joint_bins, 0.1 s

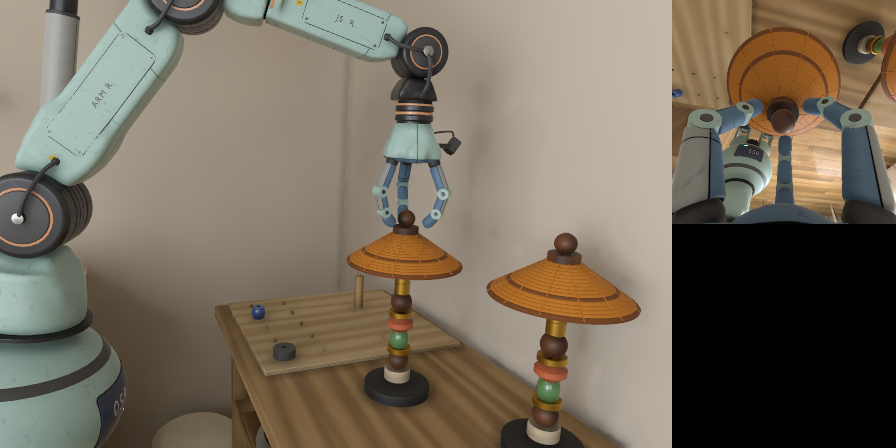R joints 2 21 79 1 73 96, 529 -15 1126, -1 1 -100, -14 -99 0, 53, tips 0 -36 146, 30 15 147, -29 18 146. Torso joints 286. Base. Camera 256 -797 1265, 19 96 -19, 98 -19 3

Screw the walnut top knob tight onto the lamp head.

128 128 128 128 128 128 101 128 128 128 128 128 128 128 128 128 128 128 128 128
